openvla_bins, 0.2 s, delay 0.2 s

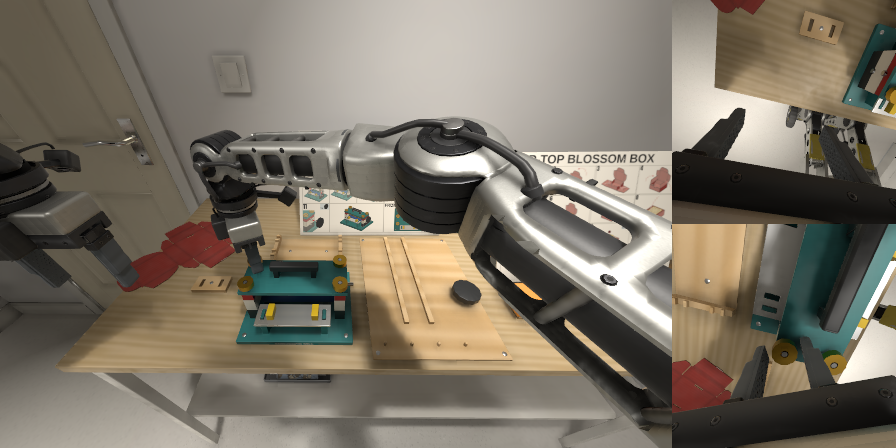R -162 69 446, 0 79 61, 46 54 -71, 38. L -336 72 308, 0 79 61, 100 0 1, 87. Base. Head 0 37. Camera 435, 0 -80 -61

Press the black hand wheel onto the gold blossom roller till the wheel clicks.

128 120 122 128 128 128 88 128 128 128 128 128 128 201 128 128 128 128 128
